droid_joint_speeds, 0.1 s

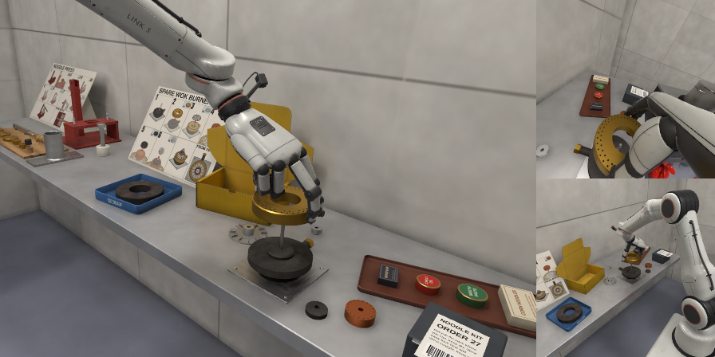R joints 24 25 98 -65 54 102, 622 -379 973, 26 -8 -96, -21 -98 2, 128, tips 21 -7 178, 33 143 179, 8 142 178, -15 61 80, -31 60 72. Torso joints 509. Camera -5 -717 1285, 80 49 -36, 54 -84 7

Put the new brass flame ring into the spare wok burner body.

[0.00, 0.12, 0.10, -0.12, -0.16, 0.28, 0.17, 0.000, 0.000, 0.000, 0.000, 0.000, 0.000, 0.000, 0.000, 0.000, 0.000, 0.000, 0.000, 0.000, 0.000, 0.000, 0.000]
